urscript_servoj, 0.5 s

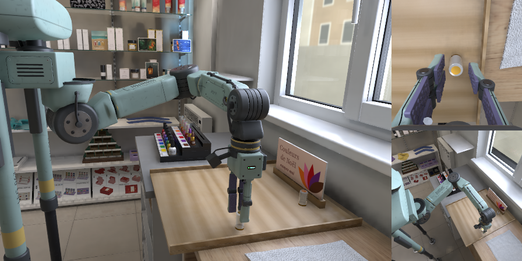R joints -25 105 89 110 -104 -86 -85, 624 -238 58, 0 0 -100, 0 -100 0, 35. Torso joints 609. Base. Camera 390 -801 402, 21 95 -25, 98 -21 2
servoj([-0.4423, 1.8309, 1.5522, 1.9237, -1.8214, -1.4971, -1.4755])
rq_move(180)
set_torso([0.609])
set_base([0.000, 0.000, 0.0000])

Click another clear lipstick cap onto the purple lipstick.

servoj([-0.4415, 1.8195, 1.5656, 1.9282, -1.8060, -1.4878, -1.4872])
set_base([0.000, 0.000, 0.0001])
